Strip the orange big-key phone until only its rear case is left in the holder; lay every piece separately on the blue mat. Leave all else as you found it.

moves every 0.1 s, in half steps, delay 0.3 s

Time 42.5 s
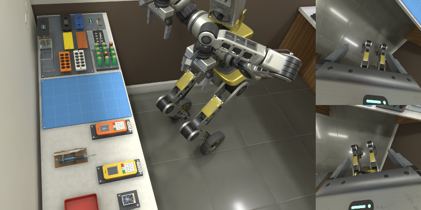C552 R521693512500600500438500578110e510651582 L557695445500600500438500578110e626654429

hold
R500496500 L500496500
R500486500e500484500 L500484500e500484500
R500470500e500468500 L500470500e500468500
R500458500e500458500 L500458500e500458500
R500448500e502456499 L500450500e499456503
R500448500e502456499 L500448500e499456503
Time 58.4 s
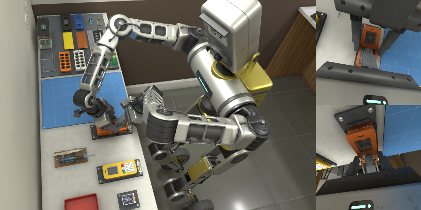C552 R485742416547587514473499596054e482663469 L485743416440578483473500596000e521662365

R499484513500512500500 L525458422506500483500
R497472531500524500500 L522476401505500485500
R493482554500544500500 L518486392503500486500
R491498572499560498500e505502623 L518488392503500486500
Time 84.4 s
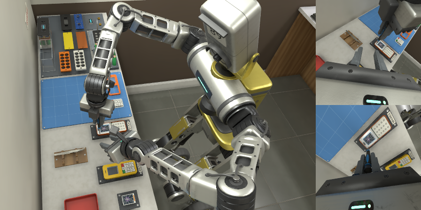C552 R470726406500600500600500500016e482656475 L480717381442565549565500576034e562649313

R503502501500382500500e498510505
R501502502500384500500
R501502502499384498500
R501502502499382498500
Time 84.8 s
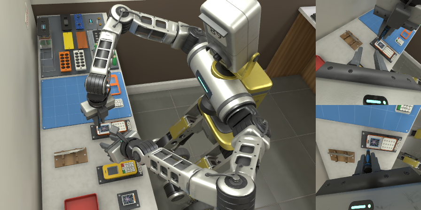C552 R470726406500600500572500569016e482658476 L480717381442565549565500576034e562649313

R501502502500382500500e498508501
R501502502500382500500
R499502503500384500500
R499502503500392500500
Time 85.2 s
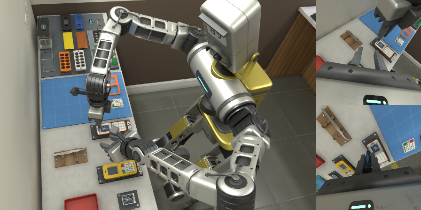C552 R470726406500600500494500600016e481661477 L480717381442565549565500576034e562648313

R498498501500430500500
R500492500502482499500
R502492499502544499500
R501494497500592500500e503484497
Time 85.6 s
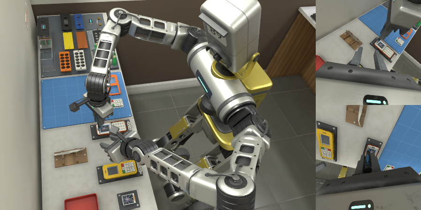C552 R470725407500600499422500562016e481663478 L480717381442565549565500576034e562648313

R501498497500612500500
R501500497500616500500
R499500498500618500500
R499500498500618500500e503484497
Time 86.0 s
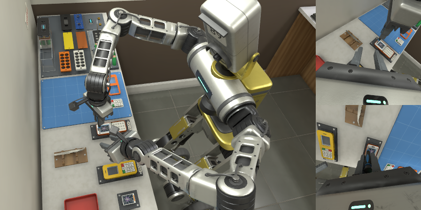C552 R470724407500600500438500578016e481662477 L480717381442565549565500576034e562649313

R499498498500616500500
R499498498502616499500
R499500498502618499500
R497500499500618500500
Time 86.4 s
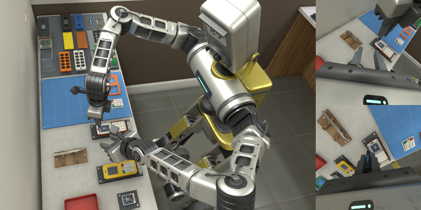C552 R470724406500600500530500595016e482658477 L480717381442565549565500576034e562648313

R498500501501616502500e506480498
R498498501500616500500
R499498498500616500500
R498500501502618499500
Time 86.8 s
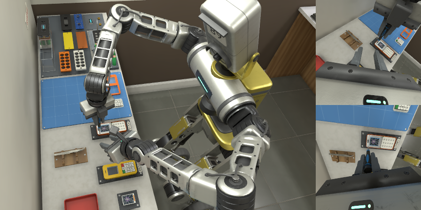C552 R470724406501600500588499548016e482657476 L480717381442565549565500576034e562648313

R498500501502618499500e508478493
R498500501501616502500
R499498503501616502500
R501500502500616500500
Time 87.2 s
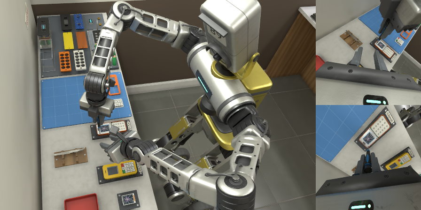C552 R470724406501600500594499465016e483653475 L480717381442565549565500576034e562648313

R501500502500618500500
R501500502502618499500
R499498503502616499500e511476489
R500498500500616500500
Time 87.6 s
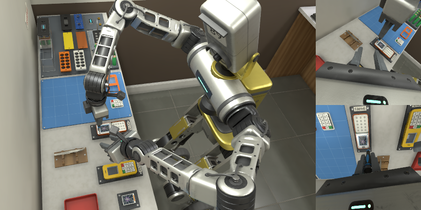C552 R469724406500600500534500406016e485649474 L480717381442565549565500576034e562649313

R503500501500616500500
R503500501500618500500
R501498502500618500500
R501498502502608499500
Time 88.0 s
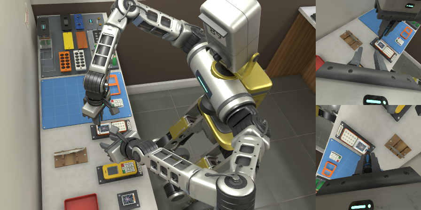C552 R470724406500600500450500413016e487644472 L480717381442565549565500576034e562649313

R500500500502568499500
R500500500500526500500
hold
R500500500
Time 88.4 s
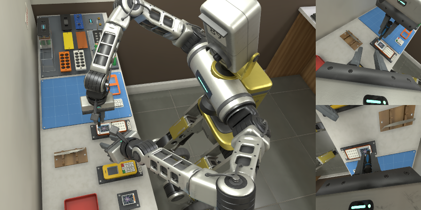C552 R470724407500600500402500480016e490639470 L480717381442565549565500576034e562649313

hold
hold
hold
R500506500
R500514500501492502500
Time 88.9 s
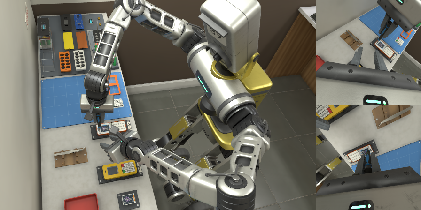C552 R470724407500600500400500492016e490639469 L480717381442565549565500576034e562649313

R500512500501452502500
R500504500500408500500
R498502501499386498500e488522513
R497502499499384498500
R497502499500384500500
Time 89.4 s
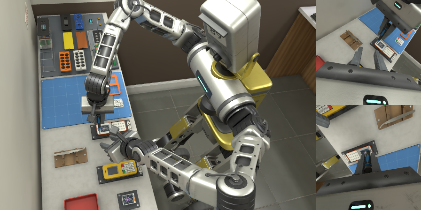C552 R470725407500600500403500477016e489640469 L480717381442565549565500576034e562649313

R499502498500384500500
R499502498498384501500
R499502498498384501500
R499502498500382500500
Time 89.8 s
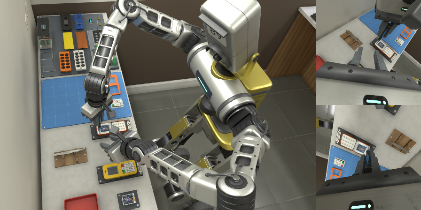C552 R470725406500600500453500412016e487645472 L480717381442565549565500576034e562649313

R499502498500382500500e493516505
R502502499500384500500
R502502499500384500500
R502502499500384500500
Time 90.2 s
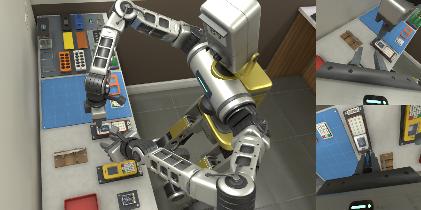C552 R470725406500600500537500407016e484650474 L480717381442565549565500576034e562649313

R502502499499384498500
R503502501499384498500e497512508
R503502501500382500500
R503502501500382500500
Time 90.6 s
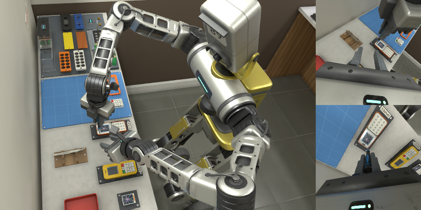C552 R470725406499600500595501468016e483654475 L480717381442565549565500576034e562648313

R501502502500384500500
R501502502500384500500
R501502502502384499500e498508501
R501502502502384499500
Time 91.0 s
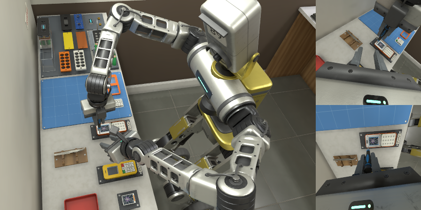C552 R470725406499600500586501552016e482657476 L480717381442565549565500576034e562649313

R501502502500382500500
R501502502500382500500
R501502502500384500500
R498502501502384499500e499508503
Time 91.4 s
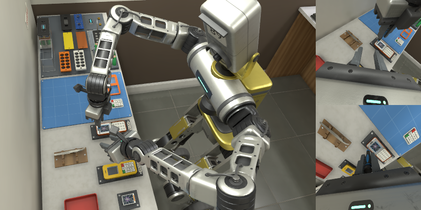C552 R470725406499600500506500600016e481660477 L480717381442565549565500576034e562648313

R498502501502390499500
R500498500500430500500
R500492500500482500500
R500492500500544500500
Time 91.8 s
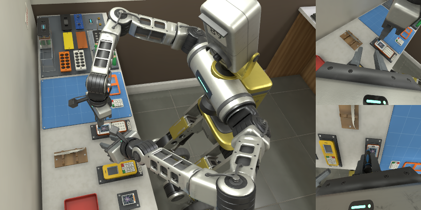C552 R470725407500600500428500569016e481662478 L480717381442565549565500576034e562648313

R501496497500592500500e503486497
R501498497500614500500
R501498497500616500500
R502500499500616500500
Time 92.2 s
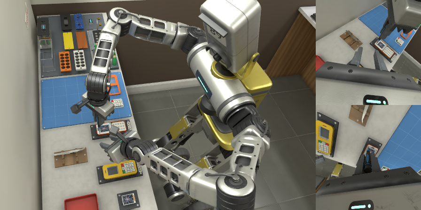C552 R470724407500600500424500565016e481662478 L480717381442565549565500576034e562649313

R499500498500616500500e503486497
R499498498500618500500
R499498498500618500500
R499500498498616501500
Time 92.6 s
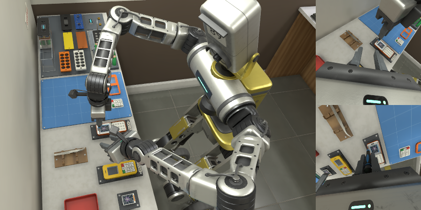C552 R471724406500600500498500600016e482660477 L480717381442565549565500576034e562649313

R497500499498616501500e505482496
R498498501500618500500
R498498501500618500500
R497500499500616500500
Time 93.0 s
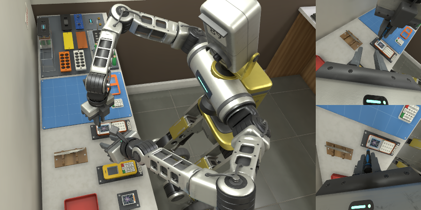C552 R470724406500600500582500558016e482656476 L480717381442565549565500576034e562649313

R499500498500616500500
R498500501500616500500e508476493
R499500503500616500500
R499498503500618500500
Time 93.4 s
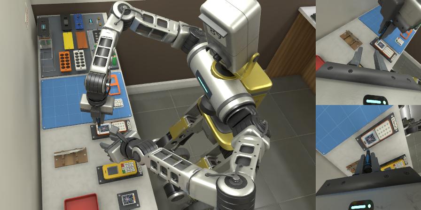C552 R470724406500600500597500475016e483653475 L480717381442565549565500576034e562649313

R501500502500618500500
R500498500500616500500
R501500502500616500500
R499500503500616500500e511476489
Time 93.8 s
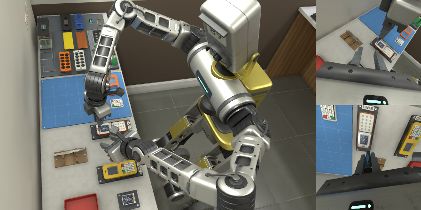C552 R470724406500600500553500415016e485649474 L480717381442565549565500576034e562649313

R501500502500616500500
R500498500500618500500
R501498502499618498500
R501498502499616498500
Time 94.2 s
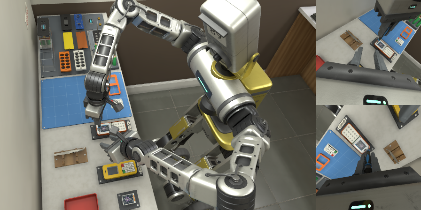C552 R470724407500600500469500405016e487645473 L480717381442565549565500576034e562649313

R503500501500608500500
R502500499502568499500
R500500500500526500500
R500500500500504500500
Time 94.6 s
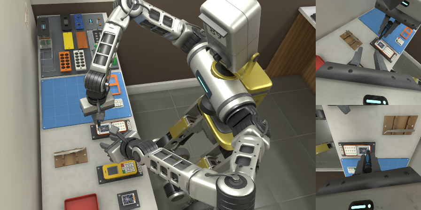C552 R470724407500600499408500462016e489640470 L480717381442565549565500576034e562649313

hold
hold
hold
R499508503
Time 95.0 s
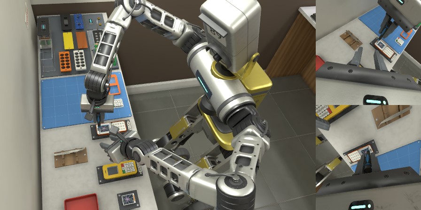C552 R470724407500600500400500492016e490638469 L480717381442565549565500576034e562649313

R499516503500492500500
R498514501500452500500
R499504498500410500500
R500504500500388500500e488520509
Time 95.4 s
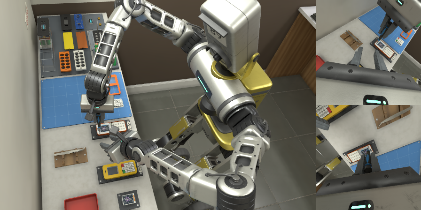C552 R470725407500600500401500489016e490639469 L480717381442565549565500576034e562649313

R500504500500382500500
R500504500500382500500
R499504498501382497500
R499504498501382497500
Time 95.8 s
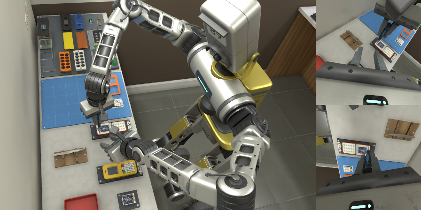C552 R470725407499600500427499432016e488642470 L480717381442565549565500576034e562649313

R500504500500382500500
R502504499500382500500
R502504499500382500500e493518505
R502504499499382498500
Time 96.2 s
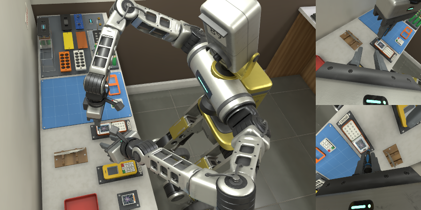C552 R469725406500600500504500400016e486647473 L480717381442565549565500576034e562649313

R502504499499382498500
R502504499500382500500
R502504499500382500500
R503504501502382499500e495516504
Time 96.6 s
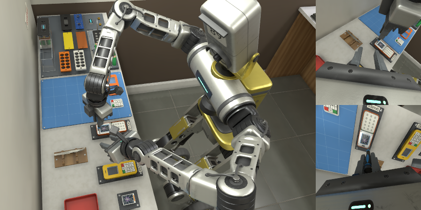C552 R470725406500600500579500438016e484651474 L480717381442565549565500576034e562649313

R503504501501382497500
R503504501501382497500e497512503
R501504504499382498500
R501504504500382500500
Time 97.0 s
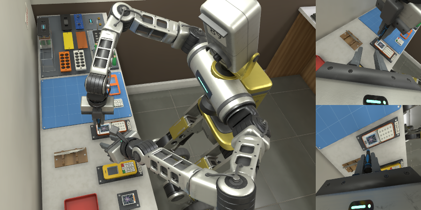C552 R470725406499600500595500531016e482656475 L480717381442565549565500576034e562649313

R501504504502382499500
R501504504502382499500e497510499
R501504504502382499500
R500504504500382500500
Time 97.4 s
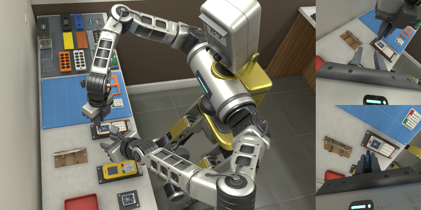C552 R470725406500600500548501588016e482658477 L480717381442565549565500576034e562649313

R499504503502382499500
R499504503502382499500
R499502503502390499500e499506503
R499498503500432500500
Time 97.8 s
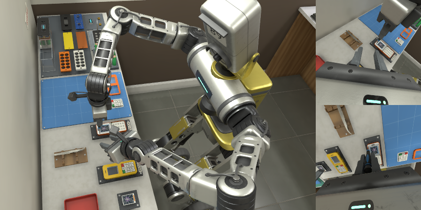C552 R470725407500600499464500593016e481660477 L480717381442565549565500576034e562649313

R501494502500482500500
R500492500502544499500
R502494499502592499500
R501498497501612502500
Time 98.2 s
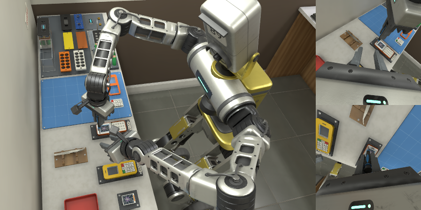C552 R470725407500600500417500556016e481662478 L480717381442565549565500576034e562648313

R501500497501616502500e504484499
R499500498500616500500
R499498498500616500500
R499500498500618500500
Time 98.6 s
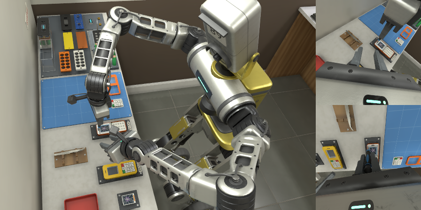C552 R470724407500600500467499594016e481661477 L480717381442565549565500576034e562648313

R499500498500618500500e504484494
R499500498500616500500
R497498499501616502500
R498500501501618502500
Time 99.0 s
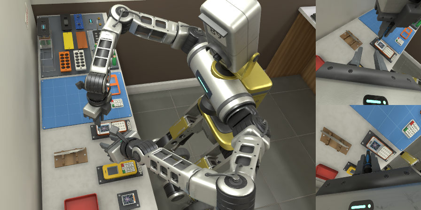C552 R470724406500600501560499580016e482657476 L480717381442565549565500576034e562649313

R499498498500618500500e505482496
R499498498500616500500
R498500501500616500500
R498500501501616502500
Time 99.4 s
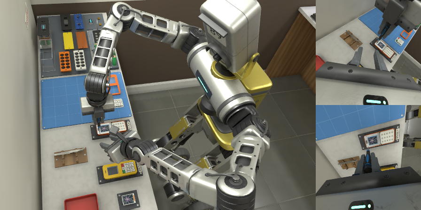C552 R470724406500600500600500506016e483654475 L480717381442565549565500576034e562648313

R499500503500618500500e509478495
R499500503500618500500
R499498503500616500500
R500498500500616500500
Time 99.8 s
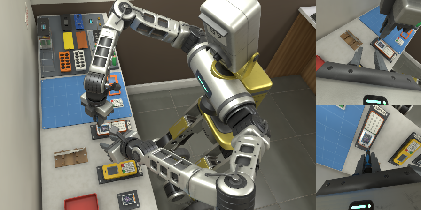C552 R470724406500600500569500428016e484650474 L480717381442565549565500576034e562649313

R501500502500616500500
R501500502500616500500
R501500502502618499500e514472486
R500498500502618499500
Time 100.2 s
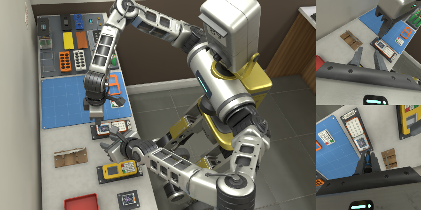C552 R469724407500600500490500401016e486646473 L480717381442565549565500576034e562649313

R500498500501616502500
R503500501501616502500
R503500501500608500500
R501500502500568500500
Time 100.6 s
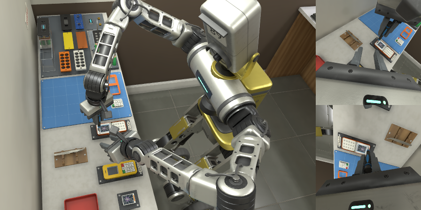C552 R470724407500600500424500435016e488642471 L480717381442565549565500576034e562648313

R501500502500526500500
hold
hold
hold
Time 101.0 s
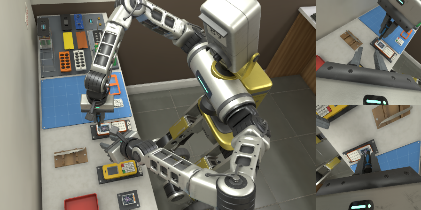C552 R470724407500600500400500492016e491637468 L480717381442565549565500576034e562649313

R499506498
R499512498499492498500
R499510498499452498500
R499504498500408500500
R499504498500386500500
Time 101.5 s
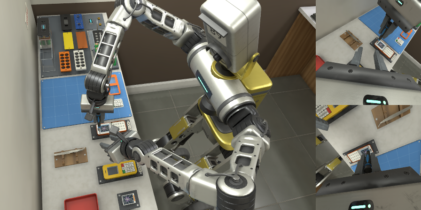C552 R470725407500600500400500490016e491638468 L480717381442565549565500576034e562649313

R497504499500382500500
R497504499497384499500
R497504499497384499500
R499504498498382501500e492518507
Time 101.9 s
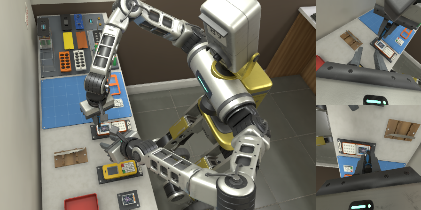C552 R470725406500600501434501424016e487643471 L480717381442565549565500576034e562648313

R499504498498382501500
R501504497500382500500
R501504497500382500500
R502504499498382501500
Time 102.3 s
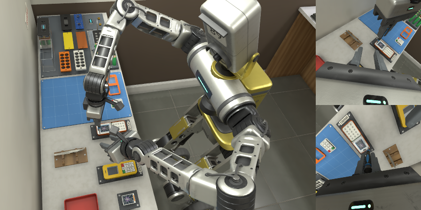C552 R470725406500600500504500400016e486647473 L480717381442565549565500576034e562649313

R502504499497382499500
R502504499499382498500e493518505
R502504499500382500500
R502504499498384501500
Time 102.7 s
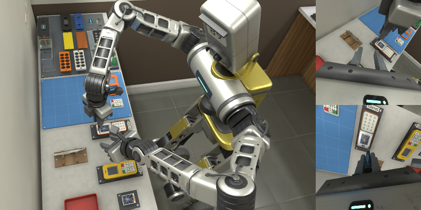C552 R470725406500600500579500438016e484651474 L480717381442565549565500576034e562649313

R503504501499384498500
R501504502499382498500e497512503
R501504502500382500500
R501504502500382500500
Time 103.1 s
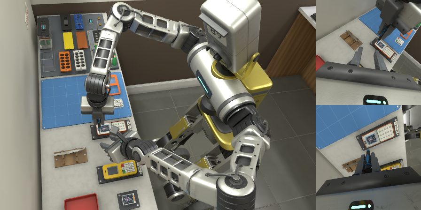C552 R470725406500600500598500520016e483655475 L480717381442565549565500576034e562648313

R501504502500382500500
R501504502500382500500
R499504503500382500500e498510505
R499504503499382498500
